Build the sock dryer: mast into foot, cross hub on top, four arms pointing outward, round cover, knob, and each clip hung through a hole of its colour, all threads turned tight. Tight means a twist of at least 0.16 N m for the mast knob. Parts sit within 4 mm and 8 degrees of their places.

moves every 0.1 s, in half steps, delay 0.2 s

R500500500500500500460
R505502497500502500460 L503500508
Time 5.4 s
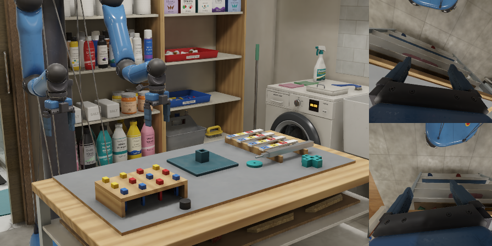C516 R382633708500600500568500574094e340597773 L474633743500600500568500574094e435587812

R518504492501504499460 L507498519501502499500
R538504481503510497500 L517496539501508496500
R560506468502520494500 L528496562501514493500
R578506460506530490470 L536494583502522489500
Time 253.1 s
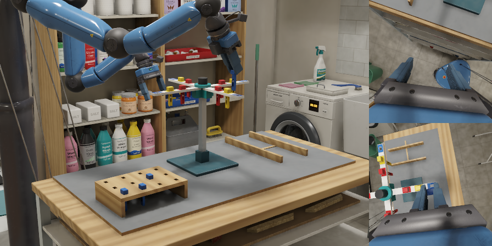C516 R545562636540587528557500418019e451540644 L472609762533592479430509430084e383594779

hold
hold
hold
hold
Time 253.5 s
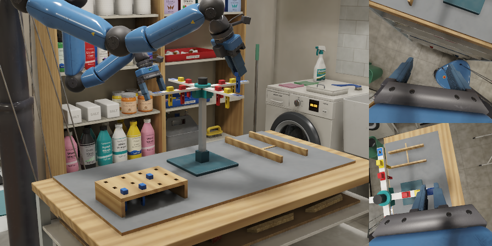C516 R547563637541587529558500418019e452539645 L472609761533592479430509430084e383594779

hold
hold
hold
R500502500
R500508500
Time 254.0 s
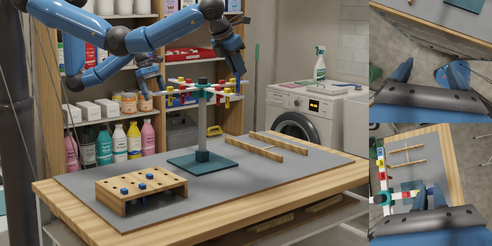C516 R547564637541587529558500418019e452539645 L472609761533592479430509430084e383594779

R499512501
R499512501
R500514500
R500514500
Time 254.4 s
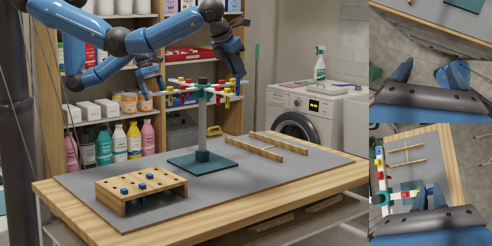C516 R547566637541587529558500418019e451539645 L472609761533592479430509430084e383594779

R500510500
hold
hold
hold
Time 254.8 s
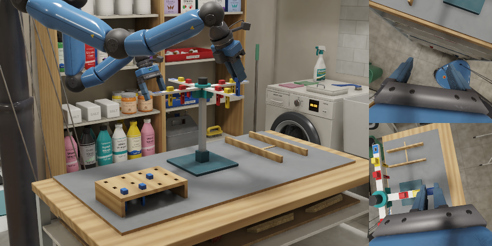C516 R547568637541587529557500418019e451541645 L472609761533592479430509430084e383594779

R499508501
R500520500
R500536500
R501544501
R500538503
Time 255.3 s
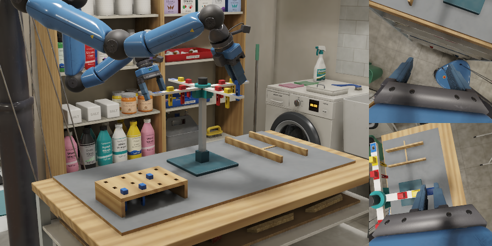C516 R547571637541587529558500418019e451541645 L472609761533592479430509430084e383594779

R500524500500500500523
R500514500
hold
R499500501
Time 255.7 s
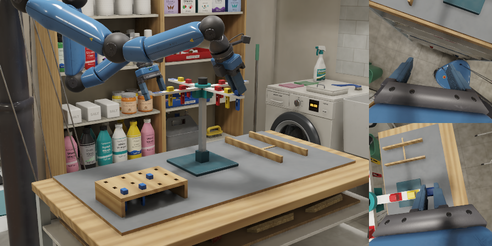C516 R547579637540587529558501418019e449544646 L472609761533592479430509430084e383594779

hold
hold
hold
hold
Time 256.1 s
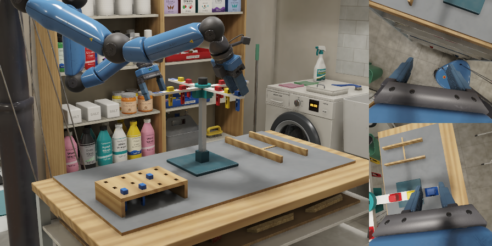C516 R547579638540587529558500418042e449544646 L472609761533592479430509430084e383594779

hold
R500488500
R499478499
R488480492
R473492482501500499500
R454506467503500497500
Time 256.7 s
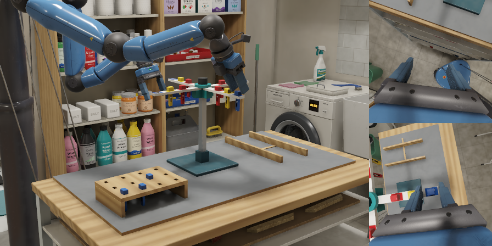C516 R547577638541587529558500418042e450544646 L472609761533592479430509430084e383594779

R438518456503500497500
R427526446504498496500
R423532442504498496500
R422538444504498496500
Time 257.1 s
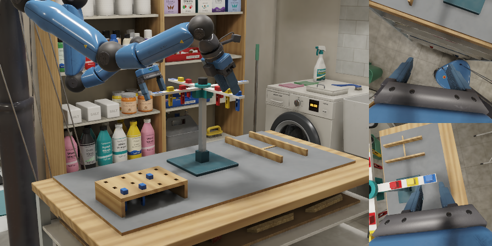C516 R538578631542586530557500418042e443552643 L472609762533592479430509430084e384594779

R423540445504498496500
R426542445504498496500
R427546446504500496500
R429548445505500494500
